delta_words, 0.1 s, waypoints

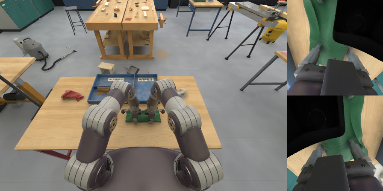R 57 861 432, 0 100 1, -1 -1 100, 88. L -66 861 432, 0 100 0, 1 0 -100, 88. Base. Head 0 52. Camera 1675, 0 79 61, 100 0 0

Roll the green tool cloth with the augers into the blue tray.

R right 0 tipaway 0 close 7 L right 0 tipaway 0 close 7 B500500500 E502500
